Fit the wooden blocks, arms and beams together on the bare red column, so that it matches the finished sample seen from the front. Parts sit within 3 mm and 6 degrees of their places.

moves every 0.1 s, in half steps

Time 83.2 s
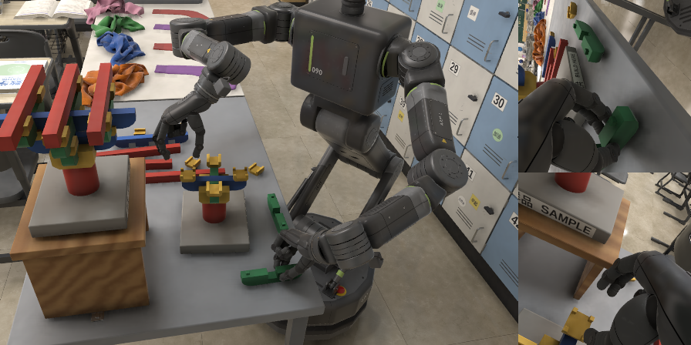C537 R462639454501598479401498488049t515515624i524579625m506578625r490541563l478540556e459606539 L523687411451587491518500402016t515469624i524438625m506439625r490460562l479461556e604640441

R409486560499498498500r500500502e451500572 L500478503r500500497l500500498
R403514562499498498500e451516579 L500458503500498500500r500500497l501499498
R400534564497498500500r500500502l501500502e454524585 L500434503500488500500
R402540563497498500500r500499501 L499420506500476500500r500499497l500499498e541474490
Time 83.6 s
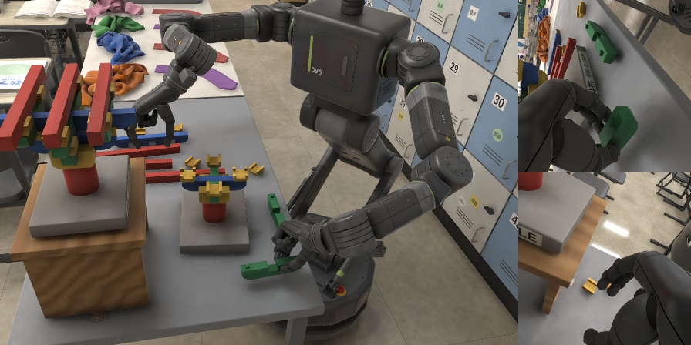C537 R444642466502598478401499487049t515515624i524579625m506578625r490541565l479539558e450607554 L523679412451587489522500402016t515469624i524439625m507439625r490460559l479460554e606638440

R403538565 L499406506498466501500
R403538565499498498500 L499402508500460503500l500500498
R402536563497496500500 L492400512500460503500
R402538563e483518574 L483404520500460503500r499499499l500499499
